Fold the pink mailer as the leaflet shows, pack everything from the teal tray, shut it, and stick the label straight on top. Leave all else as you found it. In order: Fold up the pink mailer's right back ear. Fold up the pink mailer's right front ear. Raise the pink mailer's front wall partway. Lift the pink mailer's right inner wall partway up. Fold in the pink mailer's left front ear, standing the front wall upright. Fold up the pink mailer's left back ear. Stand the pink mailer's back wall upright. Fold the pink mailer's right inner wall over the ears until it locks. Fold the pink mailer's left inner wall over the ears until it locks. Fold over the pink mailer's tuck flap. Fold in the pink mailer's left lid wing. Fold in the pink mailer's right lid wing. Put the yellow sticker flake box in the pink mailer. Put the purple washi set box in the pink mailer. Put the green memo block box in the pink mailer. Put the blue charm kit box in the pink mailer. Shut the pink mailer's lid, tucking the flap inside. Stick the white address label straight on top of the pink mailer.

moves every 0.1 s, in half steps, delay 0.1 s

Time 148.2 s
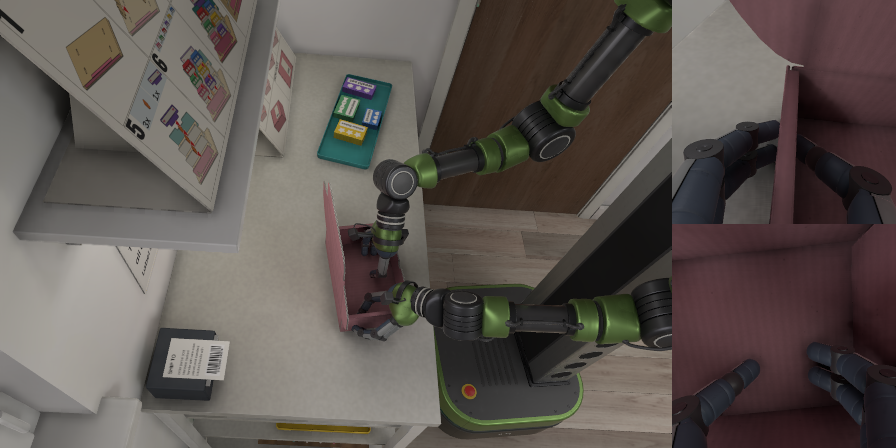C556 R538750392486599500484498599040t500471646i512528646m488528646e622684439 L530749352426565485481501598006t500512644i512490646m488489646e656687336

L498502500500500498500
hold
hold
Lt500496499i500504499m500503499
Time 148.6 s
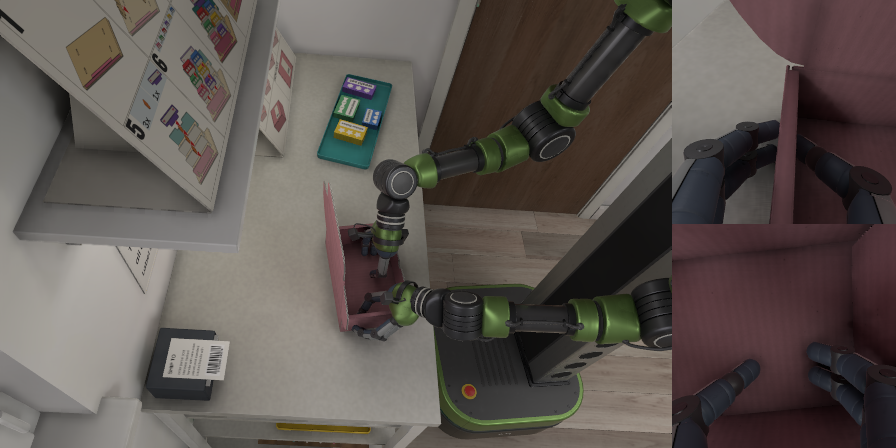C556 R538750392486599500484498599040t500471646i512528646m488528646e622684439 L530749352426566485481501598007t500513644i512489646m488489646e656686336

Lt500499500i500501500m500501500
Lt500501500i500499500m500499500
Lt500502500i500498500m500498500
Rt500493501 Lt500503500i500496500m500496500
Lt500504500i500495500m500495500
Rm500510503 Lt500513500i500486500m500487500
Lt500521501i500479501m500479501
Lt500523501i500477501m500477501
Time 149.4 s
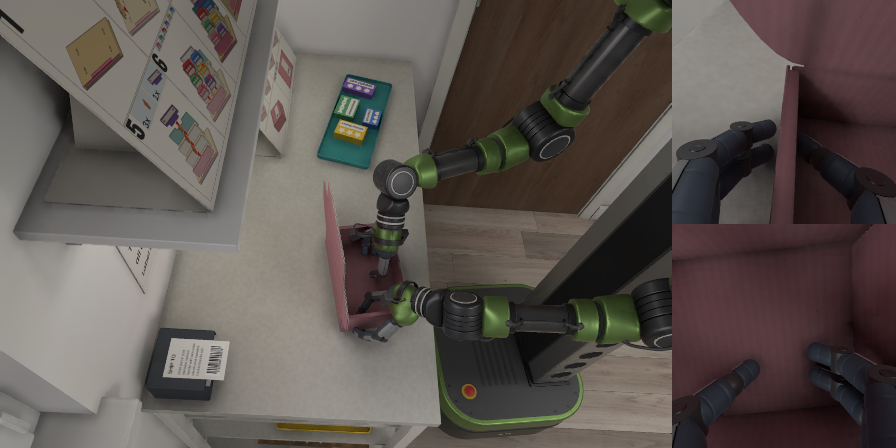C556 R538750392486599500484498599040t500471645i512528646m488528646e622684439 L530749352426566485481501598018t500518644i512483646m488483646e656686336

Li500483500
hold
hold
hold
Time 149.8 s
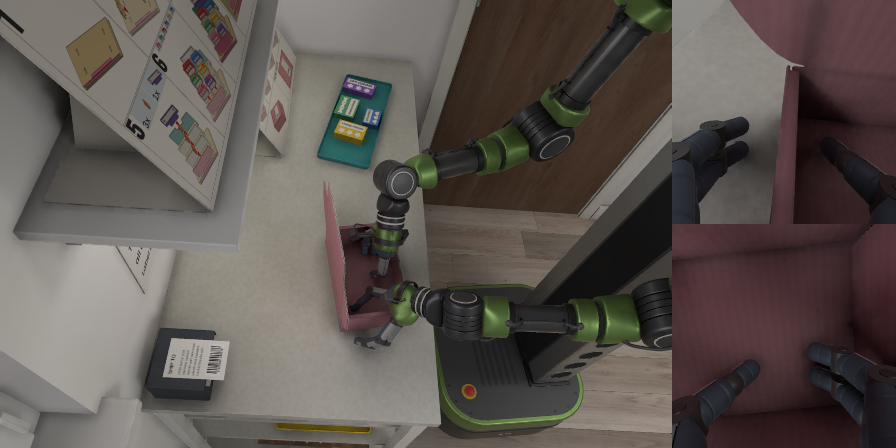C556 R538750392486599500484498599040t500471645i512528646m488528646e622684439 L530749352426566485481501598062t500540645i512461647m488461647e656686336

Lt500501500
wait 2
L498490502
L498474502500502496500
L500454504503504490500m500499500
L502440502503506488500
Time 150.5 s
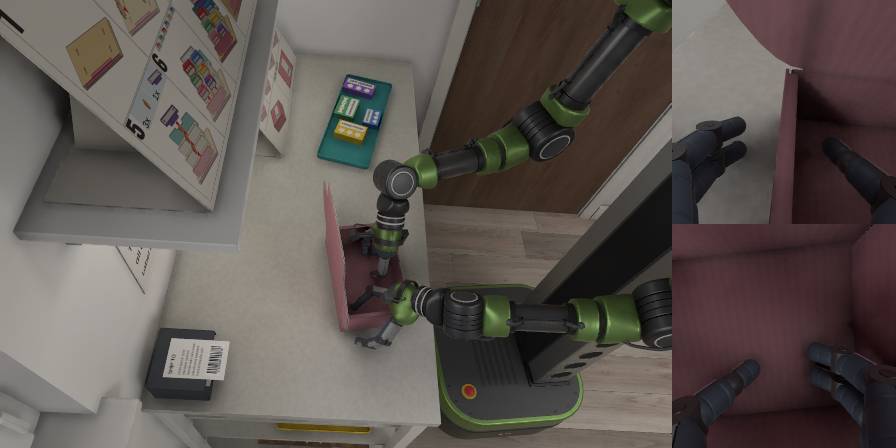C556 R538750392486599500484498599040t500471645i512528646m488528646e622684439 L530747352426566485481501598064t500541645i512460646m488460647e656686336

L506438501500514496500
Rt500493502m500510504 L510442497493524509500
L513444495488532519500
L511440493486536525500
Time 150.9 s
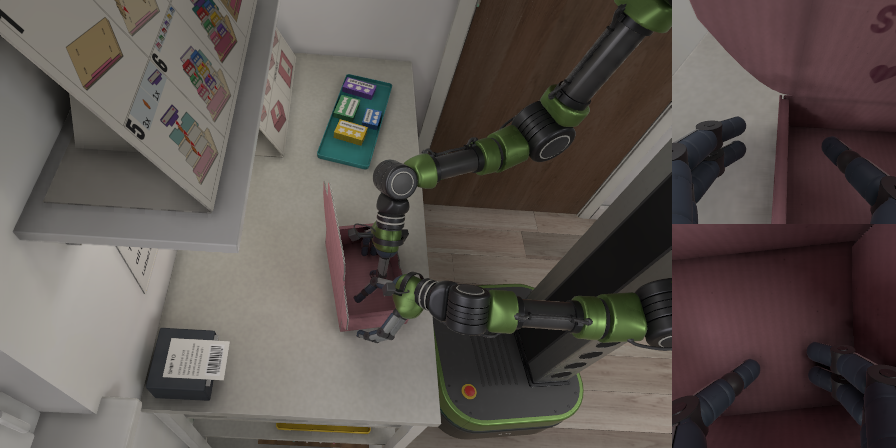C556 R538750392486599500484498599040t500471645i512528646m488528646e622684439 L531738353427568490488502599065t500541645i512460646m488460647e658686336

L507436491485536527500
L505434488487536529500
L503434488487536529500
L501434488487536529500
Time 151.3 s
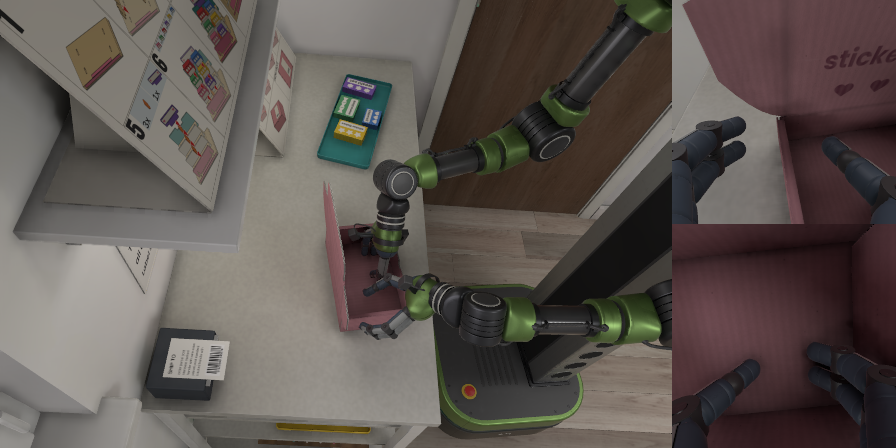C556 R538750392486599500484498599040t500471646i512528646m488528647e622684439 L533727351418557501507509599065t500541645i512460646m488460647e663686337

Rm500511503 L501438488485536527500
L499440490485536527500
Rt500493501 L497446490485536527500
L495450491485536529500
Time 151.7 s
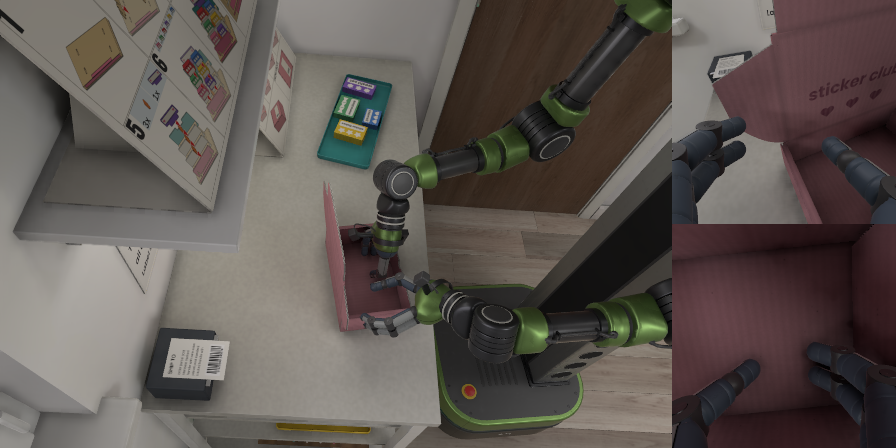C556 R538750392486599500484498599040t500471646i512528646m488528647e622684439 L533716350411544514525519595065t500541645i512460646m488460647e663686338

L493456491485536529500
L491460493485536529500
L487466493485536527500
L485472492485536527500
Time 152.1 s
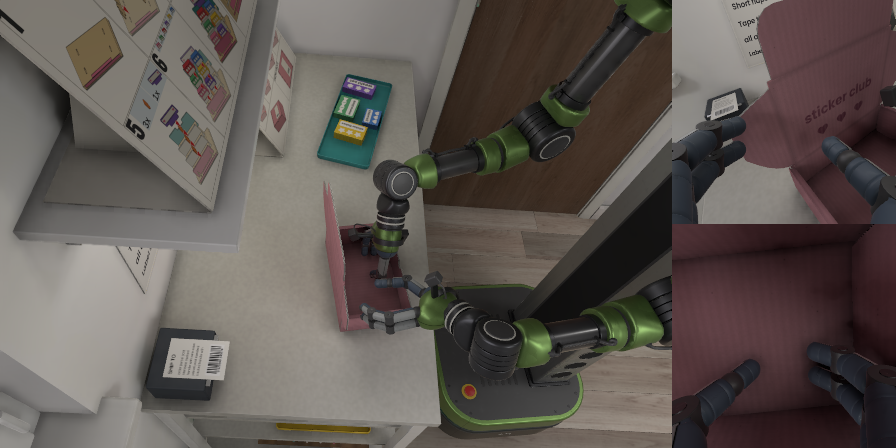C556 R538750392486599500484497599040t500471645i512528646m488528647e622684439 L533708349410531530539532586065t500541645i512460646m488460647e659686338

L480476494485538527500
L478482494486538525500
L476484496486538525500
L472488497488538525500
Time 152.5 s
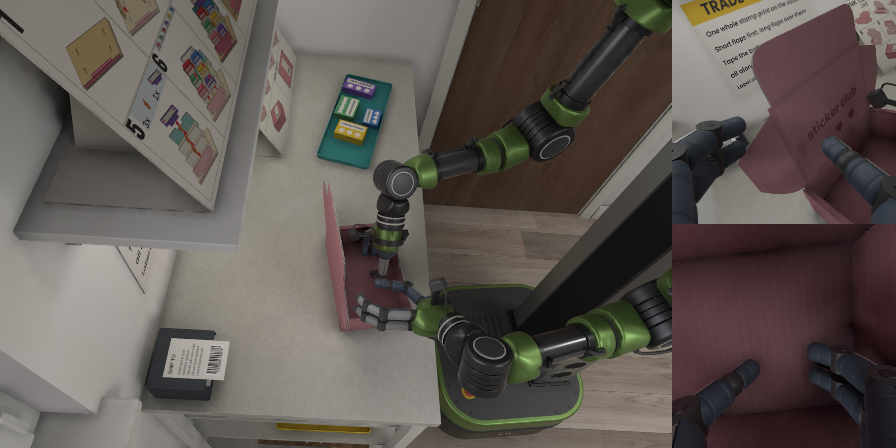C556 R538750391486599500484497599040t500471645i512528646m488528647e622684439 L531704348414520546550546574065t500541645i512460646m488460647e651687336

L468492499488538525500
L462496500488538525500
L457498504488538523500
L452500514490538521500
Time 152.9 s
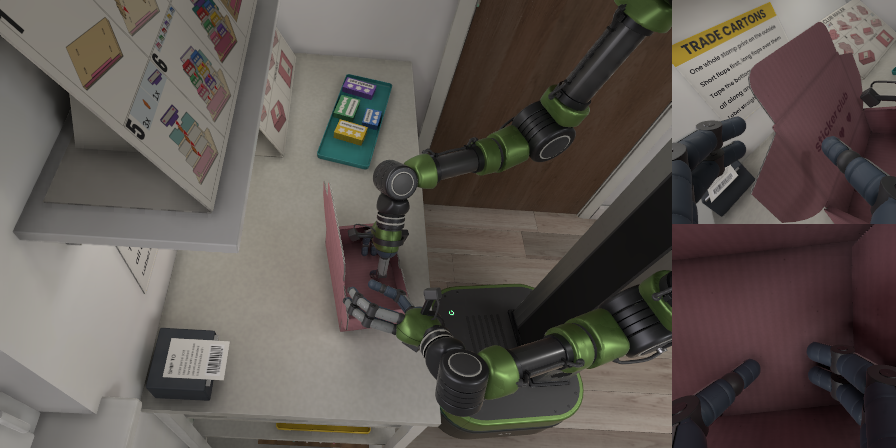C556 R538750391486599500484497599040t500471645i512528646m488528647e622684439 L526702348423513562557558558065t500541645i512460646m488460647e640686332

L450500543492528515500
L451500570495516510500
L464500565489508513500
L480500538482506520500
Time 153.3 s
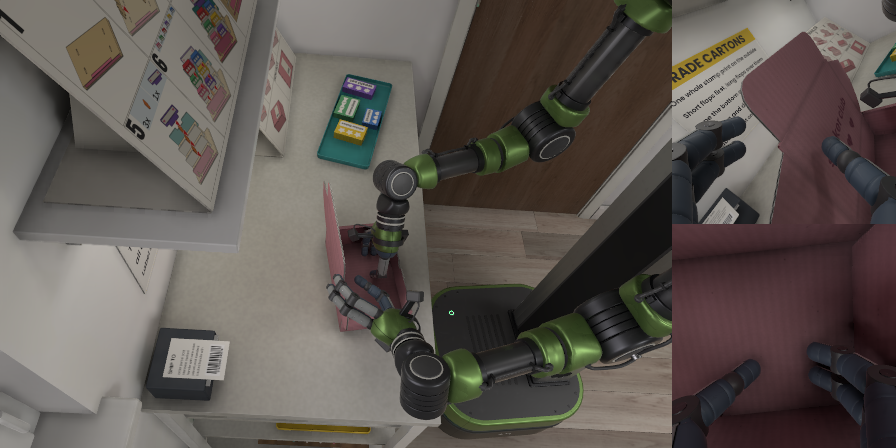C556 R538750391486599501484497599040t500471645i512528646m488528647e622684439 L519701353434508574559566546065t500541645i512460646m488460647e628683329

L493500509475506528500
L498500496475506530500
Rm500511503 L499500492473508532500
L499500492473508532500
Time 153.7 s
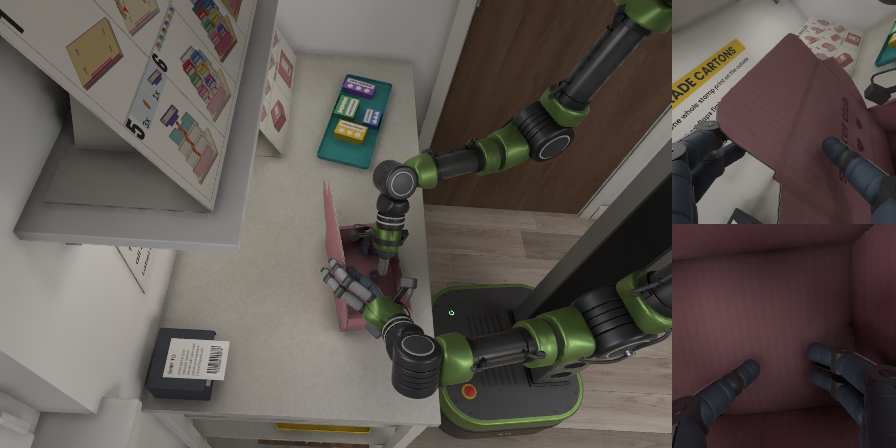C556 R538750391486599500484497599040t500471645i512528646m488528646e622684439 L517701358435508576551578535065t500541645i512460646m488460647e627683330

L503500492471506533500
L509500493471504533500
L513500493470504535500
L513498493470504535500
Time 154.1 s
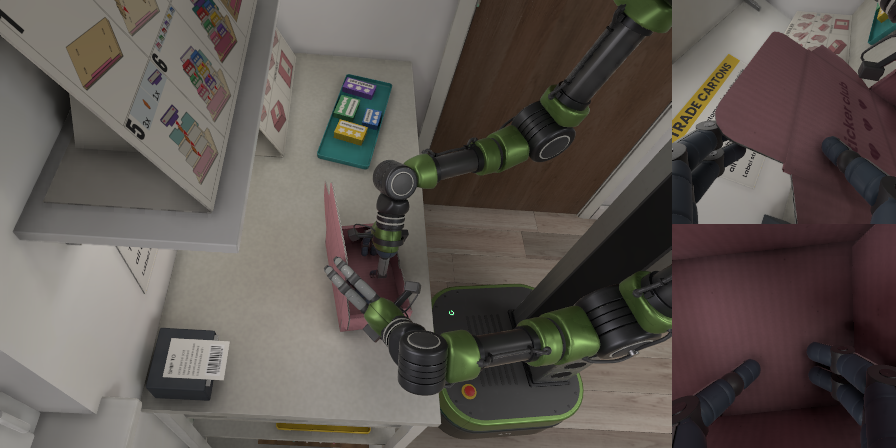C556 R538750391486599500484497599040t500471645i512528646m488528646e622684439 L517701357437508577537591520065t500541645i512460646m488460647e630684331

L513500495473504534500
Rt500493502 L511502495473504532500
L509502495475502530500
L507504495475502530500t500498500
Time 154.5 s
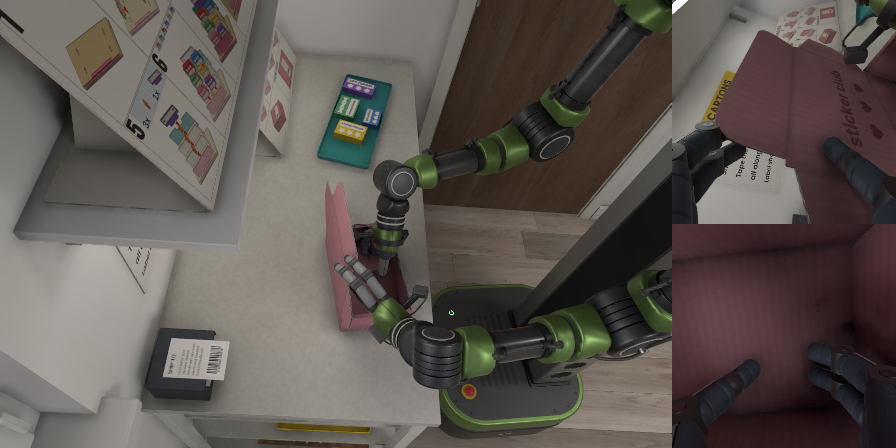C556 R538750391486599500484498599040t500471645i512528646m488528646e622684439 L520701356437509577520598505067t500543645i512459646m488460647e635685332

L507504495477502530500
L507506495475502532500
L507510495475502534500i500502501
L507512495472502536500t500498501
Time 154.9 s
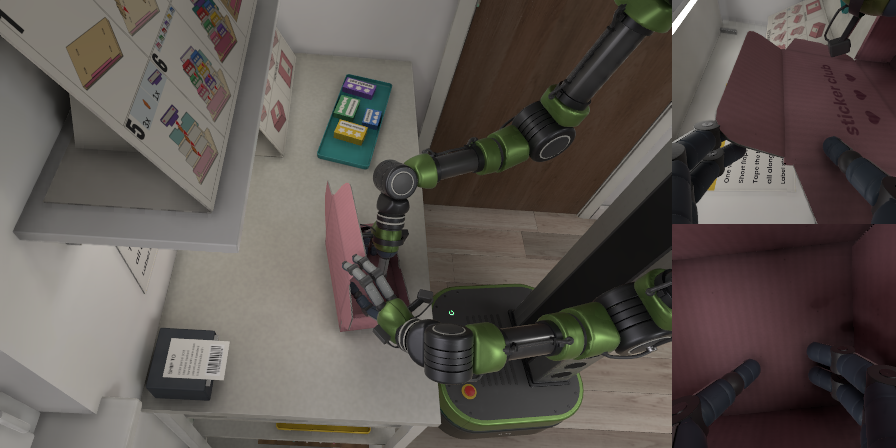C556 R538750391486599500484498599040t500471646i512528646m488528646e622684439 L522701355437509578505600493066t500542645i512458646m488460647e639686333

L509516493470502537500t500498500
L509520495470502537500i500504500
Rt500492502 L509530495470502535500t500501500
L507542495475502534500t500503500i500505499
